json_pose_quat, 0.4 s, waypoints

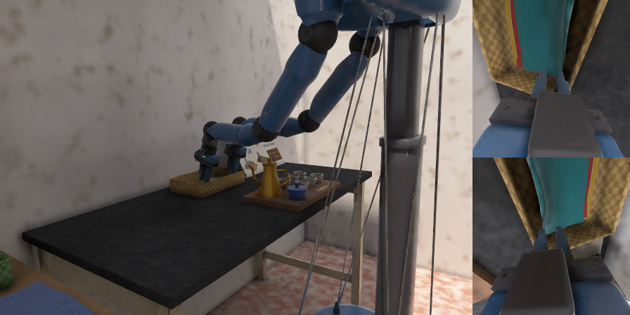R 659 -112 870, 25 -1 -97, 97 -3 25, 21. L 664 85 869, 27 -2 -96, -96 2 -27, 21. Base. Camera -391 1275 1255, 58 -79 -18, -81 -59 -3
{"right": {"position": [0.659, -0.112, 0.870], "rotation": [0.090, 0.712, 0.691, 0.088], "gripper": 0.021}, "left": {"position": [0.664, 0.085, 0.869], "rotation": [0.091, -0.691, 0.710, -0.100], "gripper": 0.021}, "base": [0.000, 0.000, 0.000]}

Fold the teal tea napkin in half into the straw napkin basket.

{"right": {"position": [0.656, -0.112, 0.902], "rotation": [0.084, 0.710, 0.694, 0.083], "gripper": 0.035}, "left": {"position": [0.661, 0.085, 0.902], "rotation": [0.089, -0.697, 0.706, -0.091], "gripper": 0.034}}
